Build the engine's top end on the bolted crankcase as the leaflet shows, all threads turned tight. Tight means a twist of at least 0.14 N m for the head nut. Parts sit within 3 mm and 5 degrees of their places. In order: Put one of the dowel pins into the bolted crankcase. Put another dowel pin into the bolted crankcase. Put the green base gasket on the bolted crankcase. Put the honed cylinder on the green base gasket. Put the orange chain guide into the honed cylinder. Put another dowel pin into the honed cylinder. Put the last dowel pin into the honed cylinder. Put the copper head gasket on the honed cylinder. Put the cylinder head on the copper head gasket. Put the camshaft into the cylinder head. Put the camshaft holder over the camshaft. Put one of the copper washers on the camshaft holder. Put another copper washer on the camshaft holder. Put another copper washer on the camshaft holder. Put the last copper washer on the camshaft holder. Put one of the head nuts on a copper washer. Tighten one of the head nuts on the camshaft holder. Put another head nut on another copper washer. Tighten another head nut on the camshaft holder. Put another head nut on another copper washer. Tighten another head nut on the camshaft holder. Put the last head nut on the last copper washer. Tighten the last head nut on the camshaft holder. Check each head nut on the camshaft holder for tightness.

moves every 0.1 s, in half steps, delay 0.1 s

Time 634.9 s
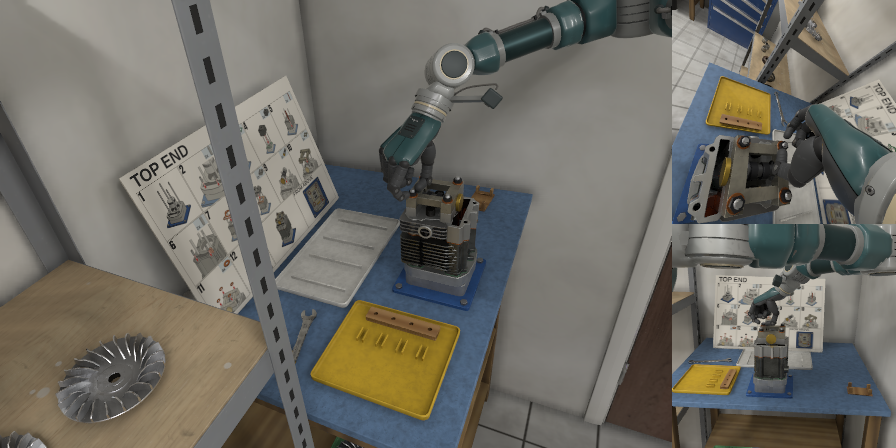C534 R523609427496600497424495436007t517531607i518563608m507543574r490540566l479539559e621546456

Rt500501500i500495500
Rt500497500i500495500
Rt500498500i500499500
Rt501507496i502493495m500500499r500500499l500500499
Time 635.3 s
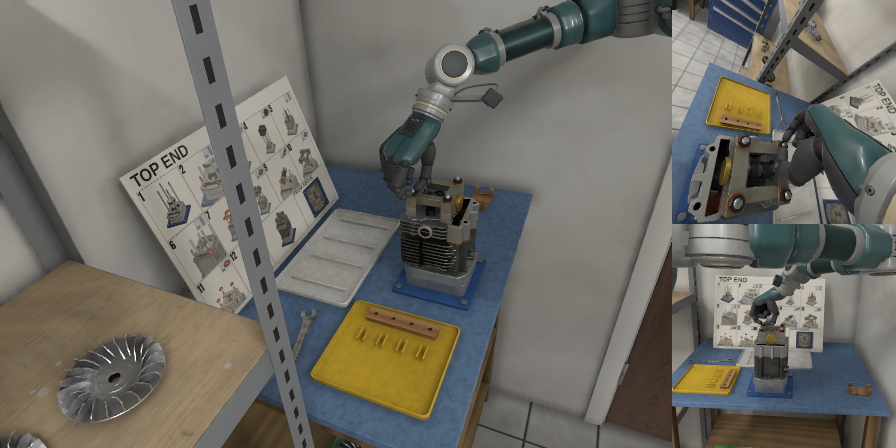C534 R523609427496600497424495436003t517533607i518558608m507543574r490540566l479539559e621546455

Rt502516492i503487491m500500497r500500497l500500497
Rt503521488i504483487l501500497
R501500498500504500500m500500497r500500497
R501500498500508500500t503521488i505480487m500500497r500500497l501501498
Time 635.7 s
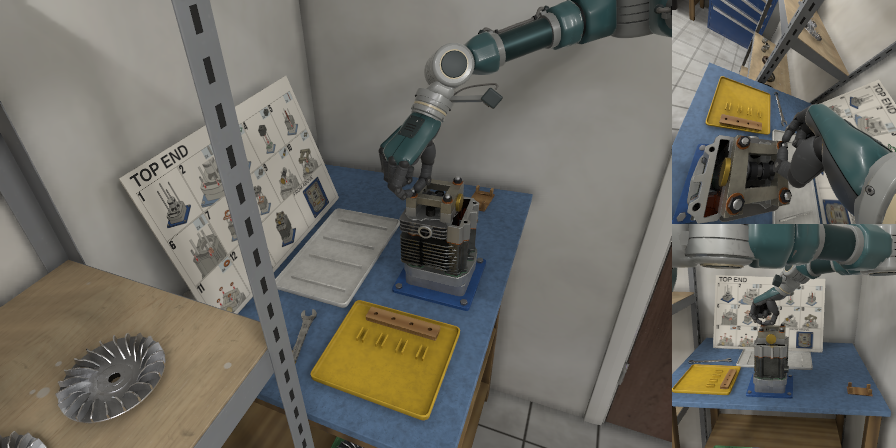C534 R523609427496600497424495436002t517533606i518557608m507543571r490540563l479539557e621546455

R501500498500514500500t503521487m500500497l500500498
R501500498500518500500m500500497r500500497l500500498e509492501
R501502498500526500500m500500497r500500497l500500498
R500502500502532501500
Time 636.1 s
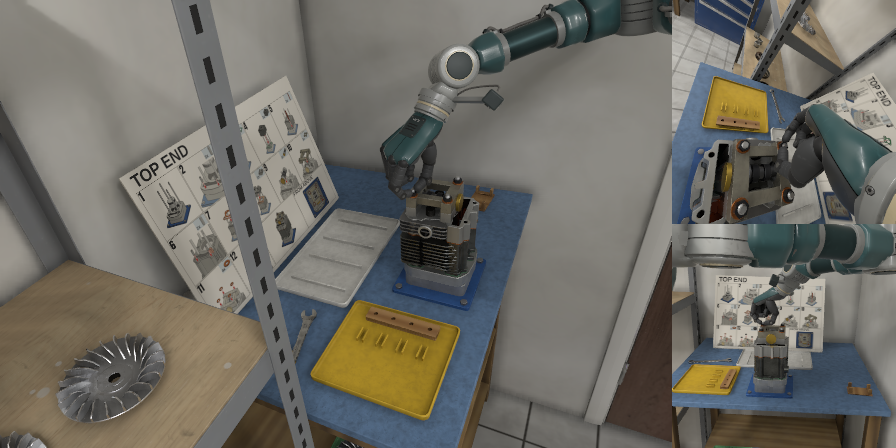C534 R523609427496600497418495443002t516534607i518557608m507543568r491540560l479540554e622545456

R500502500502534501500m500500497r499501498l500501498
R502502501500534500500
R501502503500536500500e509488501
R501502503500536500500t507521486m500501499r500501499l500501499
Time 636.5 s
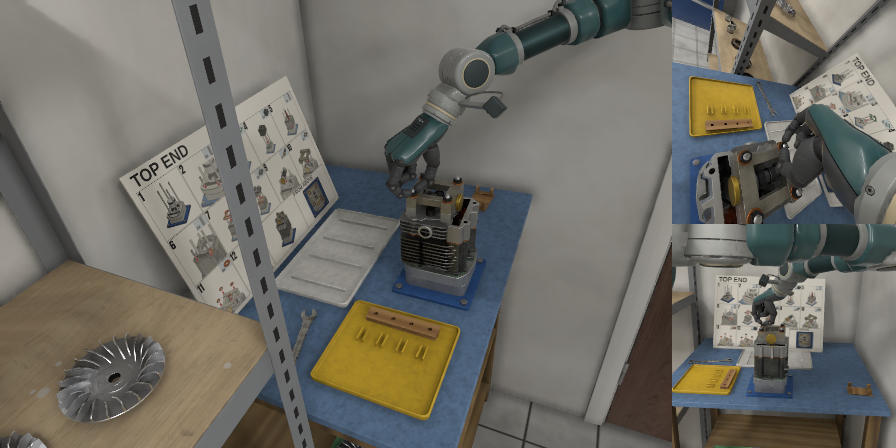C534 R523609427495600498407495463002t514534607i518557609m507543564r490541558l479541552e625543456

R501502503500536500500
R499502504500536500500
R499502504503536499500t510521485m500501499r500501499
R499502504503536499500
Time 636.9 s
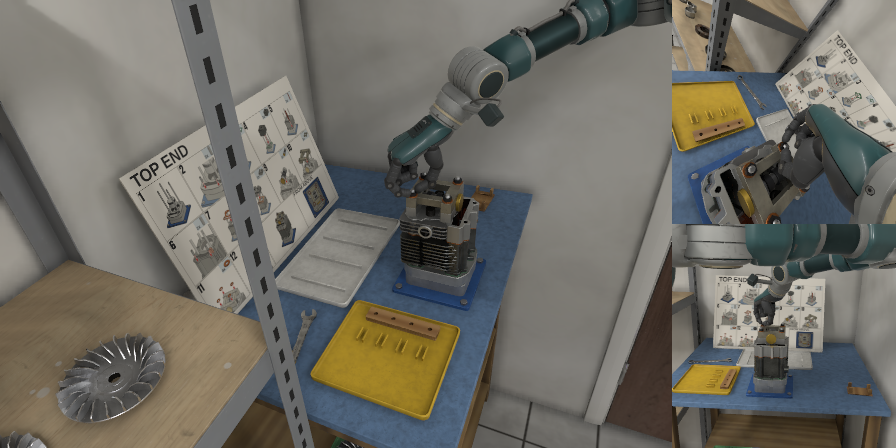C534 R523609426495600499401495487002t511534607i518557609m507544563r490541557l478542551e626542456

R500502507502532501500
R500502507500526500500
R500502507500518500500
R499502509500512500500
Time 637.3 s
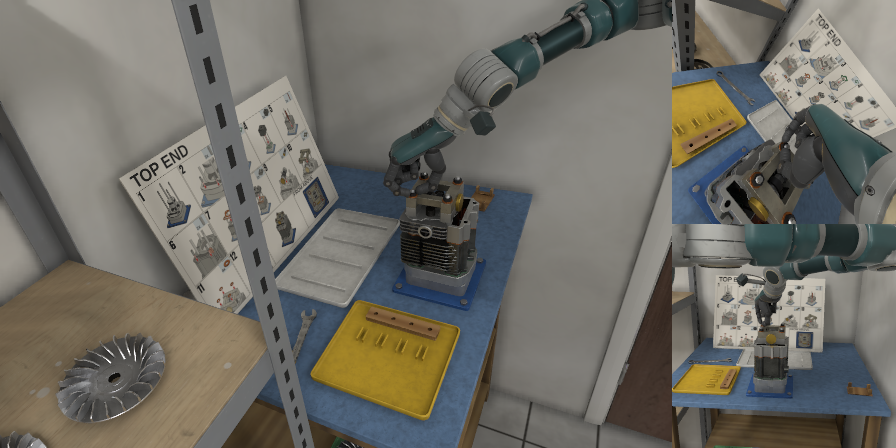C534 R523609426495600500400495508002t512534607i518557609m507545563r490542556l478542551e625543456

hold
Rt510522485i504481486r500501500
hold
hold
Rt507517490i502485490
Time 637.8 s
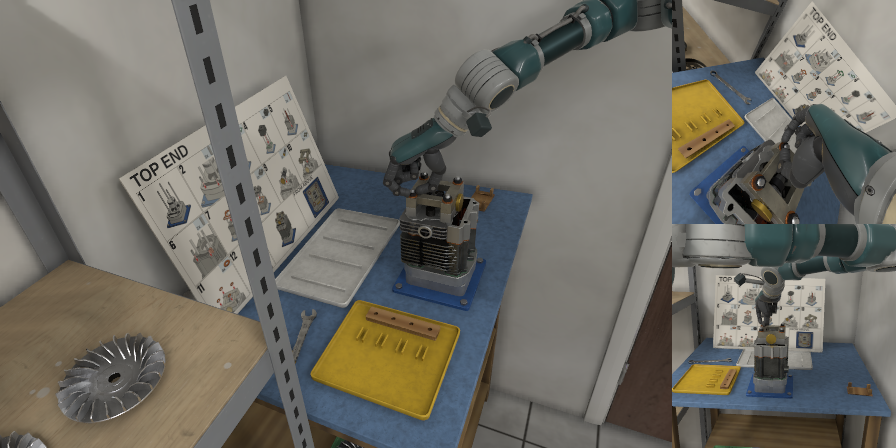C534 R523609426495600500401495513002t513534607i519557609m507545563r490543556l478542551e625544456

Rt502506497i500494497
Rt499500500i499500500
Rt499498500i499502500
R502502508t500498500i500503500
Rt499497500i500503500
Rt500495500i499506500m500499502r500499501l500499501
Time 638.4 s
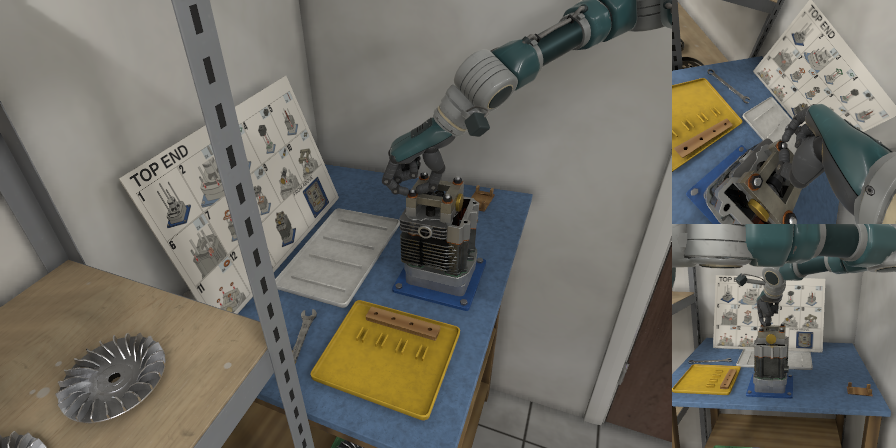C534 R523609427495600501401495513004t513532607i519558609m507545563r490543556l478542551e625544456

Rt502498499i499505499m500499506r500500503l500500503
Rt503500499i499503499m500498507r500499504l500499503
Rt504502499m500499507r500497505l501497504
Rm499500506r500498506l501498505
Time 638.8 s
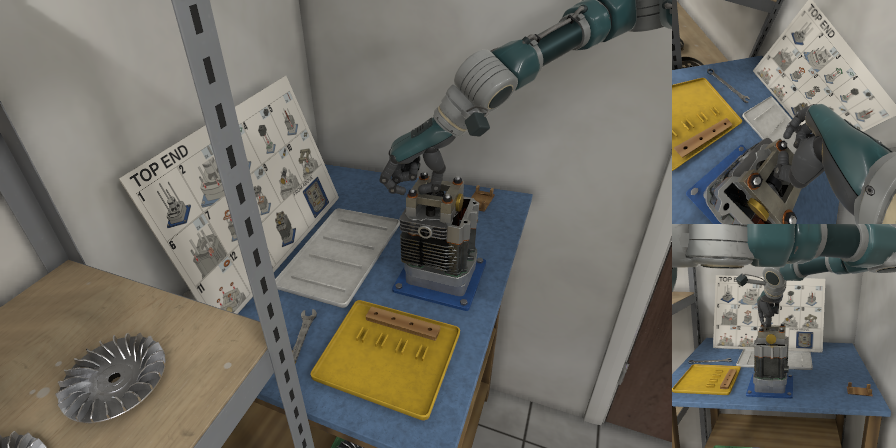C534 R523609428495600500401495514010t515529607i518564608m507543568r490542559l478541554e625544456

Rl500500503
Rr500501503l500501503
Rr500500502l500500502
Rm500500501
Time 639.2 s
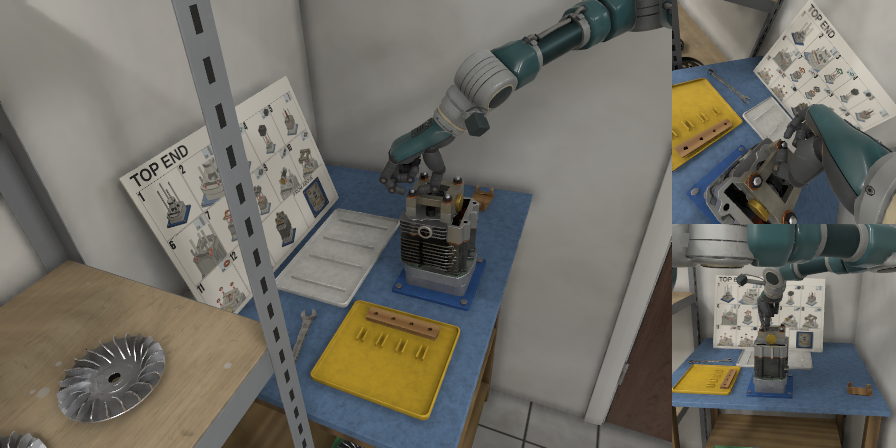C534 R523609428495600500401495513009t517530606i518564608m506543573r490540565l478540559e625544456

R501494496t500497500i500503500
R501474496t499491501i499508500
R503450499t498488502i498512500
R515442510502502501500t498490502
R531446523502504504500t499494500
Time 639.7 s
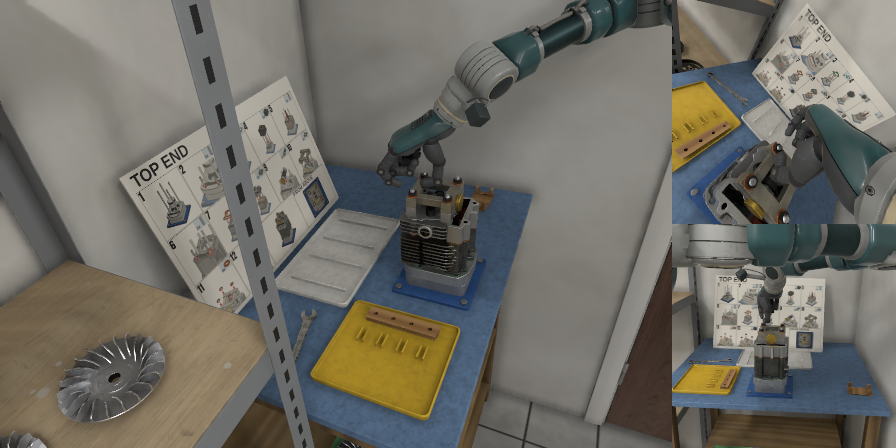C534 R523604428495600500401495513020t516523607i517572608m506543574r490540566l478539560e626542456

R552460542503508507500
R569472555502510508500
R577478561501510510500
R577480561502508511500
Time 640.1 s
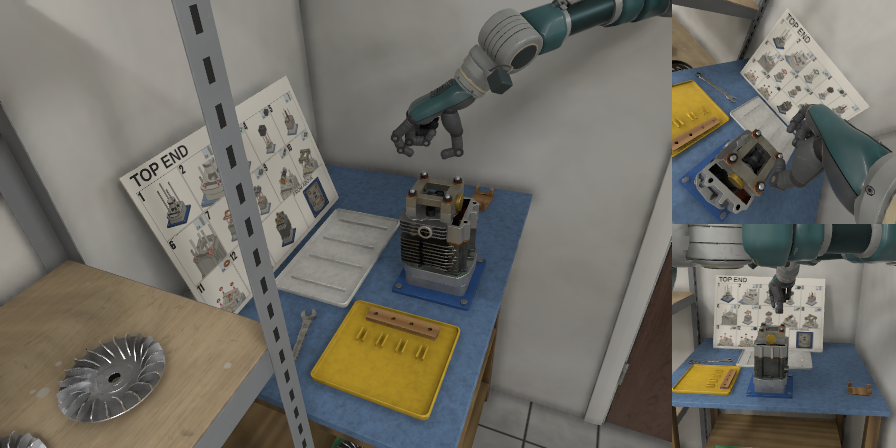C534 R533595437490599502402490518028t516517607i516577608m506543574r490540566l478539560e641540455

R574482562503508509500
R572482558502510508500
R561482550502508508500
R548486537501506506500
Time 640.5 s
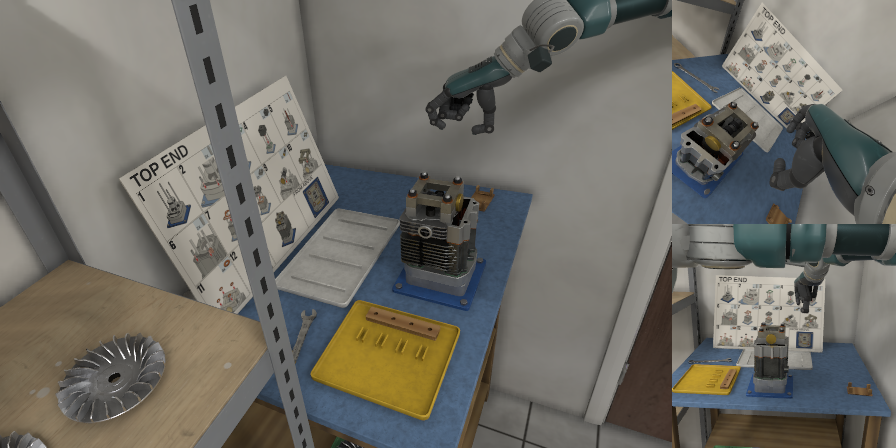C534 R549591450483598505405482525028t516517607i516577608m506543574r490540566l478539560e663540449

R527492521501504503500
R512496508e514506490
Re505506496
hold
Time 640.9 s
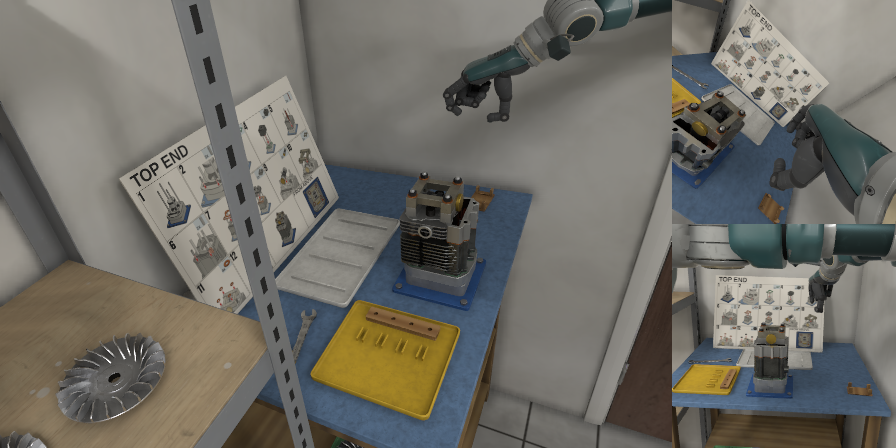C534 R556589456480598506406479527028t516517607i516577608m506543574r490540566l478539560e671541445

hold
hold
hold
hold
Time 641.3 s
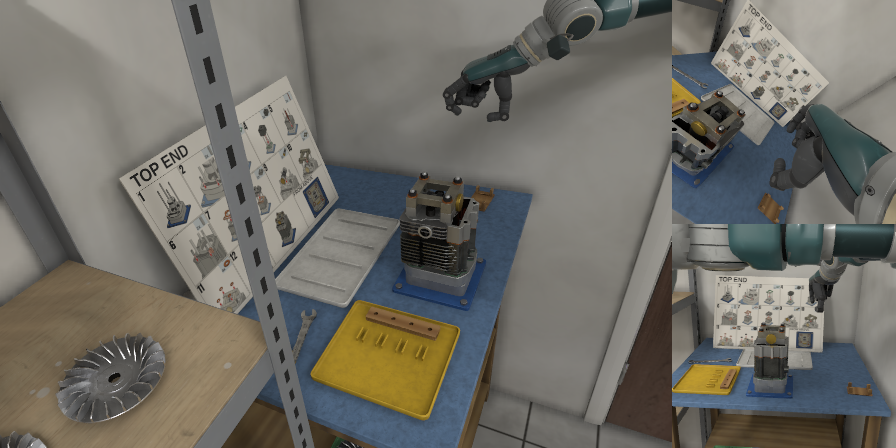C534 R556589456480598506406479528028t516517607i516577608m506543574r490540566l478539560e671541445

hold
hold
hold
hold
